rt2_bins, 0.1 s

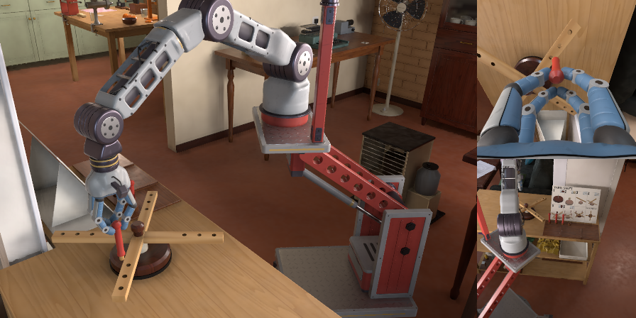R 707 538 946, 0 0 -100, 80 60 0, 11, tips 19 -14 146, 18 14 146, -18 6 147, -18 -5 147. Base. Camera 471 1413 1548, -6 -89 -45, -100 6 1

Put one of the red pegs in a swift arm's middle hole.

0 126 133 122 128 128 128 255 128 128 128 128 128 128 128 128 128 128 128 128 128 128 128
